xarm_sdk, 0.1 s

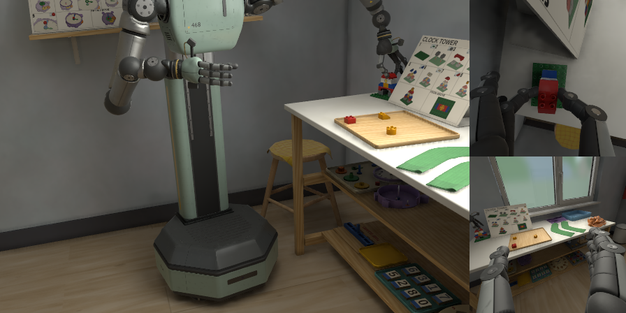R 490 -95 1020, 54 84 -7, 84 -54 -2, 126, tips 0 -75 145, 23 74 147, 0 74 147, -23 74 147. L 248 781 867, 28 3 -96, -3 -100 -4, 24, tips 0 22 144, 23 -82 144, 0 -19 146, -23 -78 145. Base. Camera 1791 -694 1253, -86 39 -34, 44 90 -7
right.set_servo_cartesian([490.1, -95.1, 1020.3, -161.8, -85.7, 38.9])
right.set_gripper_position(850)
right.move_thumb(0.0, -75.3, 145.1)
right.move_index(23.0, 73.6, 146.7)
right.move_middle(0.0, 73.6, 146.7)
right.move_ring(-23.0, 73.6, 146.7)
left.set_servo_cartesian([248.1, 780.7, 866.7, -177.4, -15.9, -2.6])
left.set_gripper_position(163)
left.move_thumb(0.0, 22.5, 143.6)
left.move_index(23.0, -82.3, 143.6)
left.move_middle(0.0, -19.4, 145.6)
left.move_ring(-23.0, -77.7, 144.7)
base.move(0.0, 0.0, 0.0)

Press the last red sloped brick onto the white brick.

right.set_servo_cartesian([490.2, -95.1, 1020.4, -161.9, -85.7, 39.0])
left.set_servo_cartesian([245.4, 780.4, 853.8, -177.4, -15.8, -2.6])
left.set_gripper_position(63)
left.move_thumb(0.0, -8.8, 128.3)
left.move_index(23.0, -82.0, 143.7)
left.move_middle(0.0, 25.8, 117.1)
left.move_ring(-23.0, -77.8, 144.6)
